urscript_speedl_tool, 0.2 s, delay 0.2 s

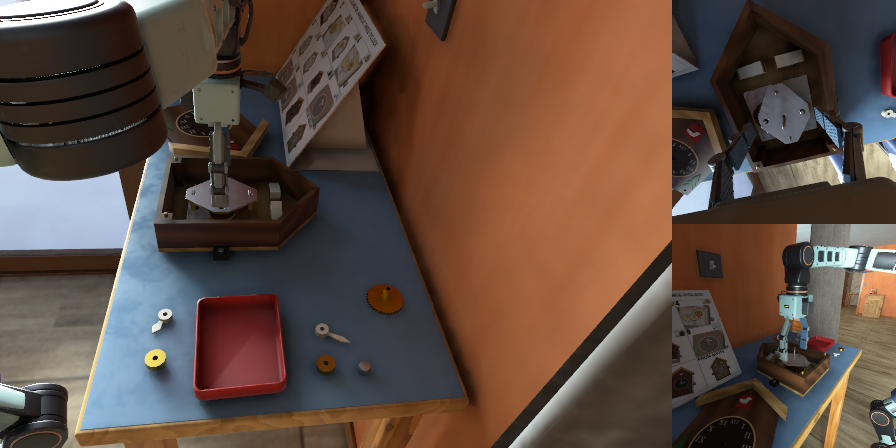R -129 460 608, -1 100 -1, 14 -1 -99, 102. Camera 540, 9 66 75, 99 -13 0

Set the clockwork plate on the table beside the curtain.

speedl(in_tool([0.001, -0.001, 0.017, 0.00, 0.00, 0.00]), a=5)
rq_move(66)
